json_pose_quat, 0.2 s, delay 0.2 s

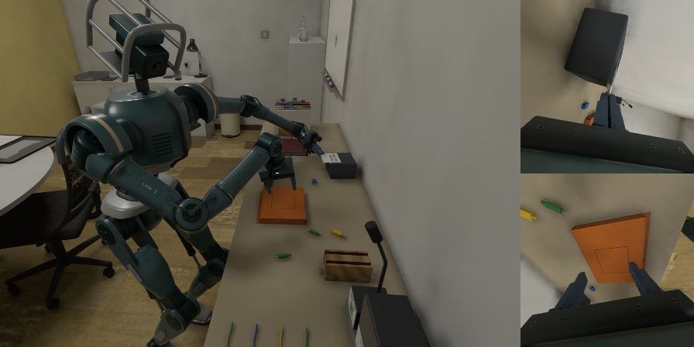R 435 142 899, 4 39 -92, -91 -36 -20, 75. L 459 563 860, 75 -63 -21, 16 -14 98, 2. Base. Camera 762 -697 1435, -39 79 -47, 90 43 -2
{"right": {"position": [0.435, 0.142, 0.899], "rotation": [0.180, -0.820, 0.536, 0.091], "gripper": 0.075}, "left": {"position": [0.459, 0.563, 0.860], "rotation": [0.568, 0.706, 0.328, 0.268], "gripper": 0.002}, "base": [0.000, 0.000, 0.000]}

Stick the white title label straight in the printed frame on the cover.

{"right": {"position": [0.435, 0.142, 0.898]}, "left": {"position": [0.460, 0.563, 0.856], "rotation": [0.565, 0.708, 0.330, 0.266], "gripper": 0.000}}
